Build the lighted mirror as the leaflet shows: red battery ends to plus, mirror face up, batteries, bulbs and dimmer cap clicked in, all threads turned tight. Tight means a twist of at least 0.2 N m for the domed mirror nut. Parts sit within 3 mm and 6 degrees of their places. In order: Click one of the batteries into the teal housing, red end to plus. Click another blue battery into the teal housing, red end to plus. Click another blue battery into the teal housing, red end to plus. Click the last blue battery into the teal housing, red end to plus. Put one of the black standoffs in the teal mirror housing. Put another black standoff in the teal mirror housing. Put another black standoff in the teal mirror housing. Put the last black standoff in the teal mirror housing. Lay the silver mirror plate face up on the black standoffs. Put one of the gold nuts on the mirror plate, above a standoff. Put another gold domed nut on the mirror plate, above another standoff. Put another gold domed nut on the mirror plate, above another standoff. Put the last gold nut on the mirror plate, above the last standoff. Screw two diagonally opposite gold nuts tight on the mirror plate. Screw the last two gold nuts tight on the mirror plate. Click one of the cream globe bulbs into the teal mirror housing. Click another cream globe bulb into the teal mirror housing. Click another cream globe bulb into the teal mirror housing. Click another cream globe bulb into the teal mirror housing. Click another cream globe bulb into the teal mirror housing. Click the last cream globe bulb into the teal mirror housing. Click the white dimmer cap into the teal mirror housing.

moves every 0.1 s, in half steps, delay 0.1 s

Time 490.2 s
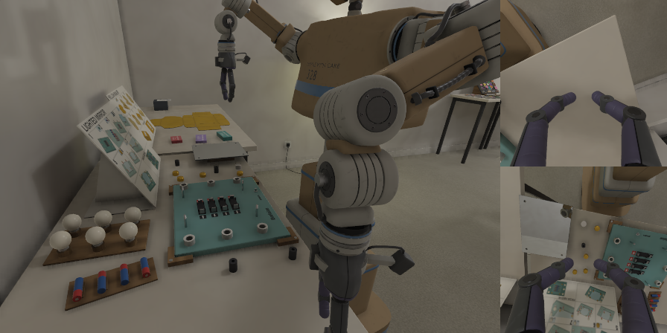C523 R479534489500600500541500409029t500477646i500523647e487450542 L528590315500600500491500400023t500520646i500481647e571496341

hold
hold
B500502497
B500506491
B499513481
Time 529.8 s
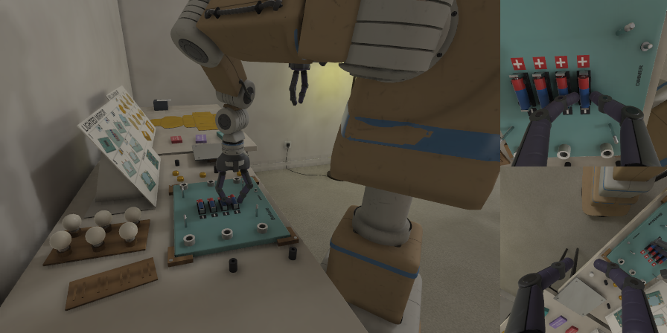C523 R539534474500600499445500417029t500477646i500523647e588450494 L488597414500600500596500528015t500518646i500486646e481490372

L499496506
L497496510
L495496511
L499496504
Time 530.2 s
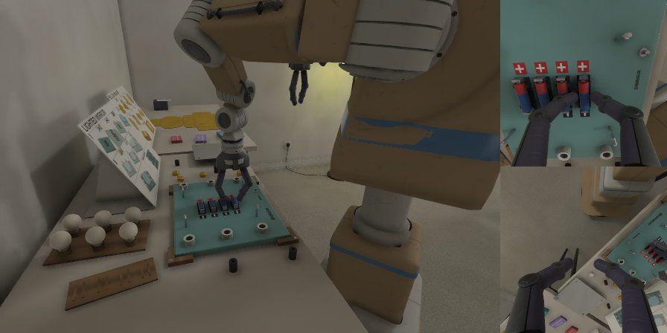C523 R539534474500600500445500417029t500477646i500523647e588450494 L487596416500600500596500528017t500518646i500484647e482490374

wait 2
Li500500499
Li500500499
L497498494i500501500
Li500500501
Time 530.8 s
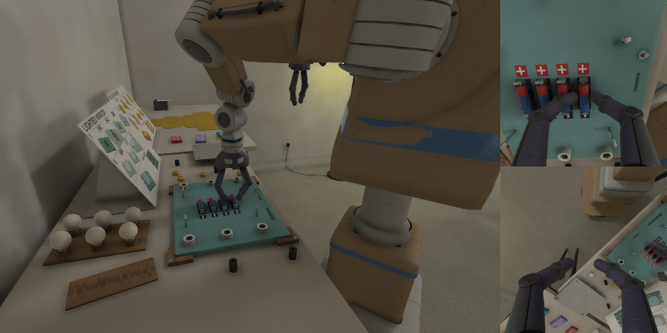C523 R539534474500600500445500417029t500477646i500523647e588450494 L487596416500600500596500528017t500518646i500484646e482490374

Lt500499500
Li500498501
L501500496
Lt500497500i500501500
Lt500494500i500505500
Lt500499500
Li500505500
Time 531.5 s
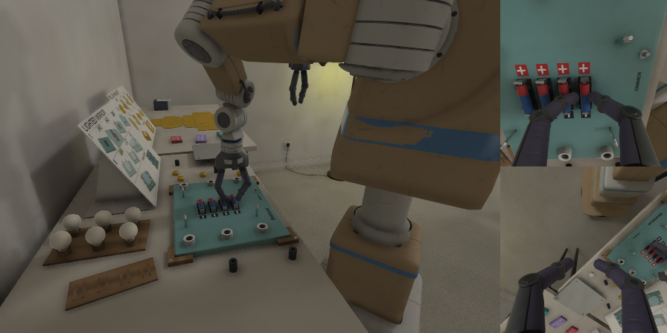C523 R539534474500600499445500417029t500477646i500523647e588450494 L487596416500600500596500528011t500515647i500487647e482490374

Lt500497499i500501500
Lt500490496i500509496
Lt500484494i500516492
Lt500482492i500521489
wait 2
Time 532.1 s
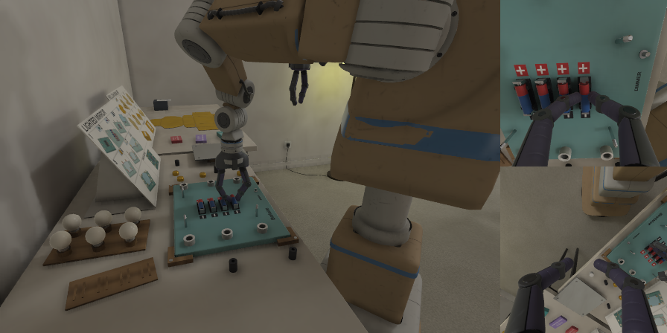C523 R539534474500600499445500417029t500477646i500523647e588450494 L487596416500600500596500528007t500514646i500490646e482490374

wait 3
L497500496
L497504496
L499506496
L499508496
L499510496
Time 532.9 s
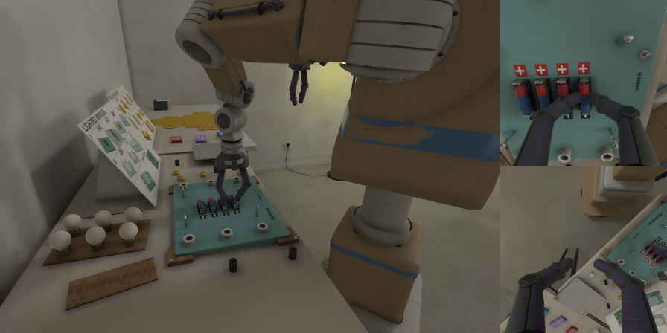C523 R539534474500600500445500417029t500477646i500523647e588450494 L487597416500600500596500528007t500514646i500490646e482491374

L499512496
hold
hold
L499506496
L499500496
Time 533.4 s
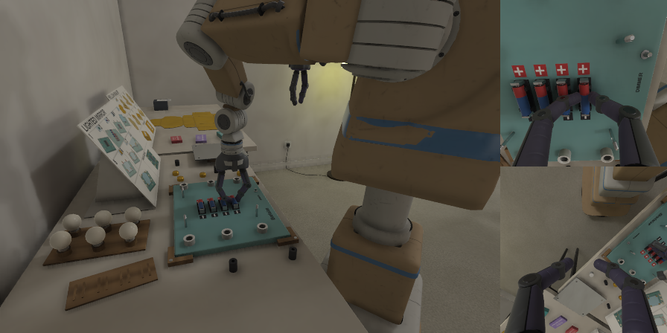C523 R539534474500600499445500417029t500477646i500523647e588450494 L487597416500600500596500528007t500514646i500490645e482491374

L499496496
L499496496
L499496496
hold
hold
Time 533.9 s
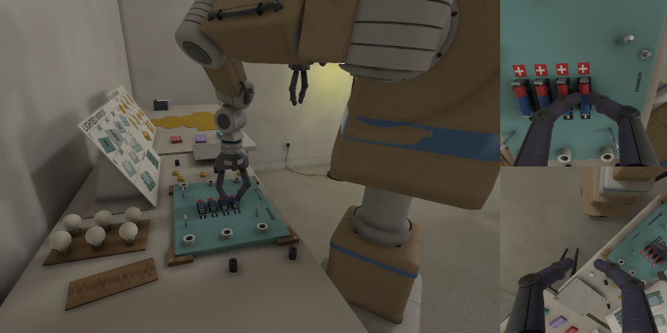C523 R539534474500600499445500417029t500477646i500523647e588450494 L487597416500600500596500528007t500513646i500490646e482491374

R512504500500502500500
R525514506500506500500
R549530517500510500500
R571544528500514500500
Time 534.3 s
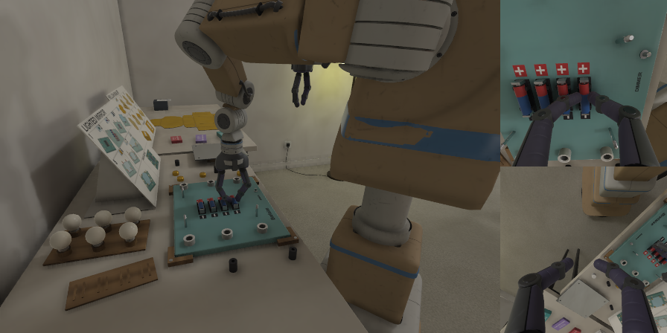C523 R545538476500600499441499419029t500477646i500523647e592452498 L487597416500600500596500528007t500513646i500490646e482491374

R588556536500518500500
R596562539502520500500
R603566540502520500500e585556540
R600564538502520500500e589560532 Le498508498
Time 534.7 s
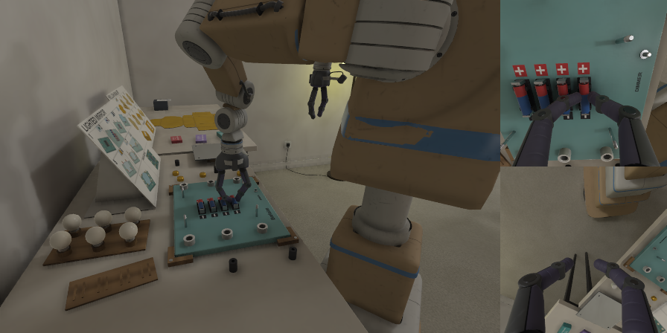C523 R564552485499600500431499428029t500477646i500523647e610463508 L487597416500600500596500528007t500513646i500490646e482491374

R590556534500518498500e586562522
R579550531502516498500e579562513
R558536522502512500500e561544503
R536520511502506500500e538530501
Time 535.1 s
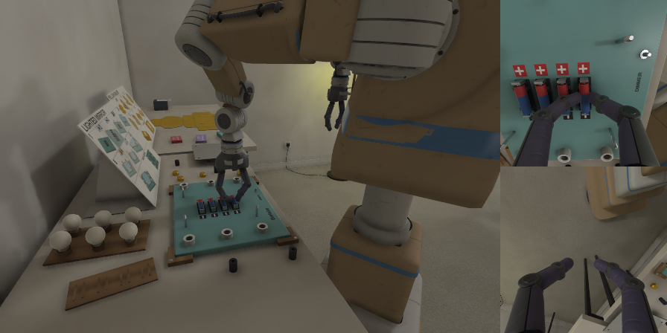C523 R581563492499600499423499436029t500477646i500523647e627475511 L487597416500600500596500528007t500513646i500490646e481492373

R517506504
hold
hold
hold
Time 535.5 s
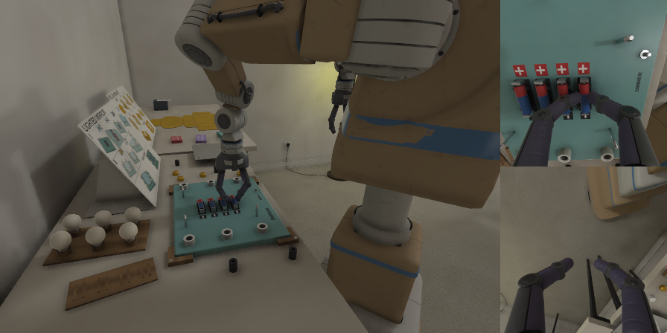C523 R583564493500600500422500437029t500477646i500523647e629477511 L487597416500600500596500528007t500513646i500490646e481492373

R500498498500502500500
Lt500488495i500515493
L499496496t500496499i500505498
R501496496 L499492496t500501500i500499500
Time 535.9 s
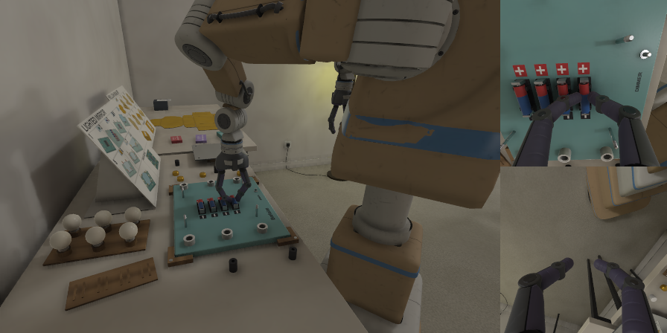C523 R583564493500600500422500438029t500477646i500523647e629477511 L487597416500600500596500528008t500514646i500490646e481492373

L499484496t500503500i500497500
L501476494i500496500
L508464487498494498500i500496500
L520456473493486497500i500496501
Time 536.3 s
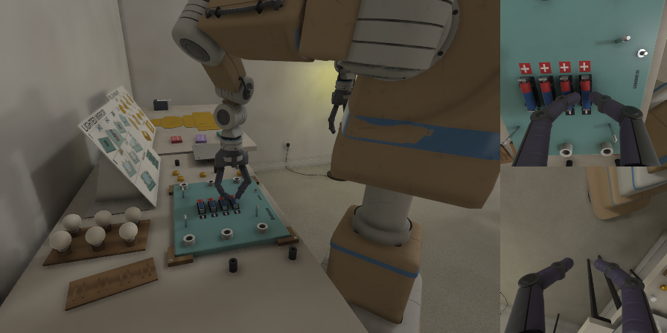C523 R583564493500600500422500438029t500477646i500523647e629478511 L487592415500600500596500529014t500517646i500487646e480488372

L539458448487478496500
L556468423483470494500i500498501
L564482410483466492500i500498500
L567490405482464490500
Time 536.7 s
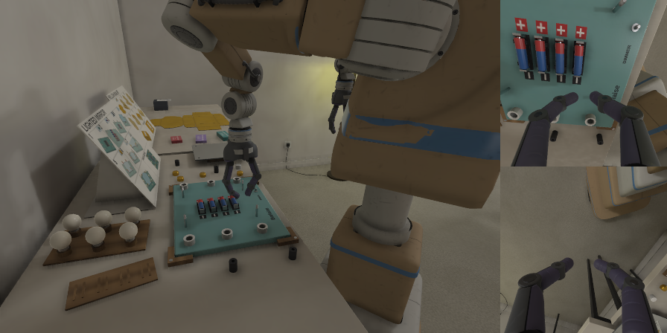C523 R583564493500600500422499438029t500477646i500523647e629478511 L497586401505599491588500548017t500517646i500484647e477484367

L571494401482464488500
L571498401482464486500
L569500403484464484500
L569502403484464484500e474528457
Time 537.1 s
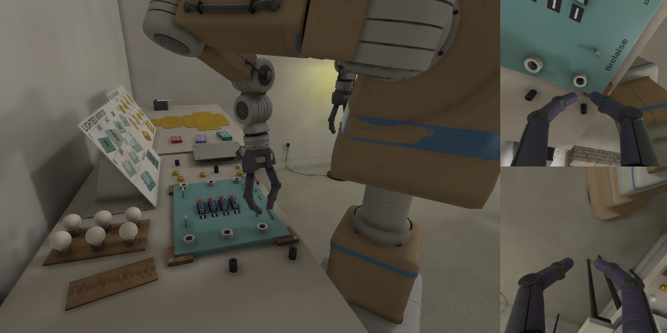C523 R583564493500600500422499438029t500477646i500523647e629478511 L512585381517597482573500569018t500517646i500483646e471488359

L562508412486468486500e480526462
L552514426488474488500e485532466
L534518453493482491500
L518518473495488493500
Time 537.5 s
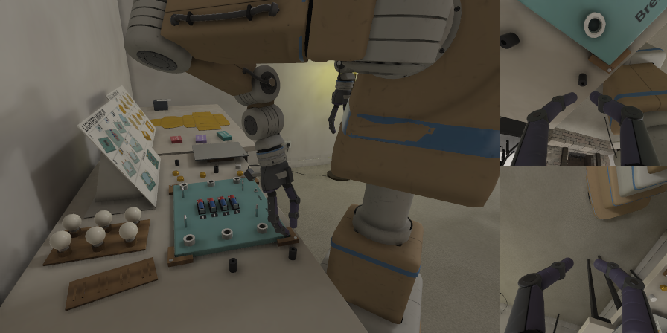C523 R583564493500600500422500438029t500477646i500523647e629477511 L523588366528594479558500581018t500517646i500483646e468494351

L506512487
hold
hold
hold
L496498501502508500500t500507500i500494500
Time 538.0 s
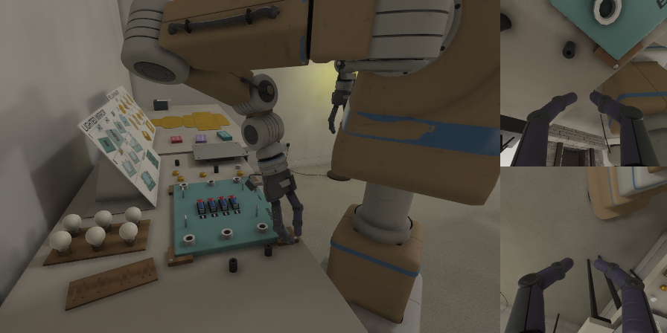C523 R583564493500600500422500438029t500477646i500523647e629477511 L523590365531593479556500583018t500517646i500483646e467496350

L492498503502518500500
L484498504500534500500t500505500
L475498508500550500500
L467498511500568500500
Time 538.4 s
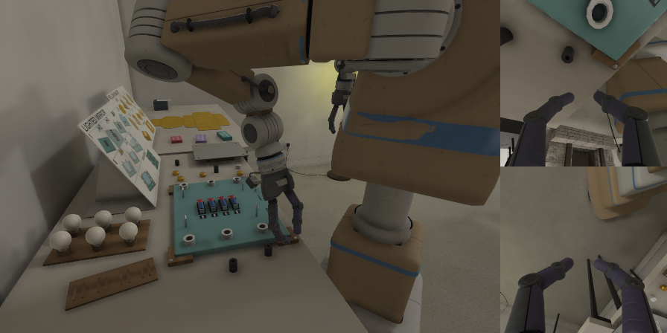C523 R583564493500600500422500438029t500477646i500523647e629477511 L521590366527593474570500571030t500523646i500477646e470495355

L463498511500576502500
L467498509500570502500
L473498506500560500500
L478498503500544500500
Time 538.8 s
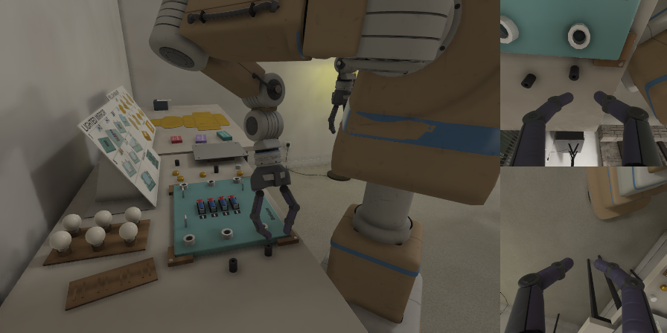C523 R583564493500600500422500438029t500477646i500523647e629477511 L513590369511593464596500528030t500523646i500477646e476491366

L486498502500528502500
hold
L500498498500504500500
hold
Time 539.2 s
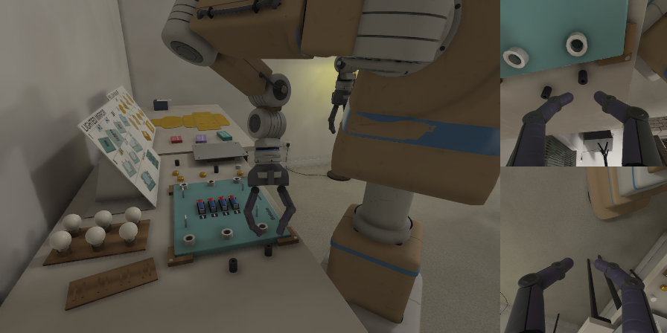C523 R583564493500600500422500438029t500477646i500523647e629477511 L510590369504593463599500511030t500523646i500477646e477490368

hold
L501508496
L501520496
L501536496
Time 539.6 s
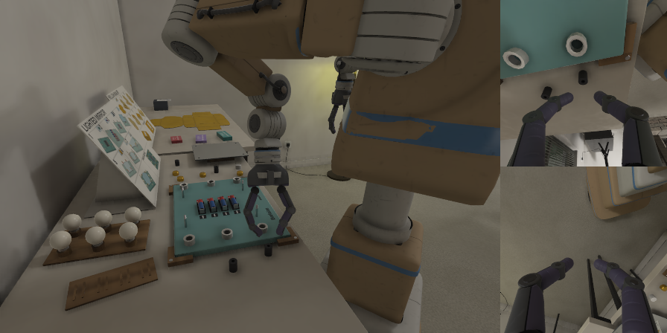C523 R583564493500600500422500438029t500477646i500523647e629477511 L510591369504593463599500511030t500523646i500477646e477492369

L502546498
L502540498
L500528498
L499514496
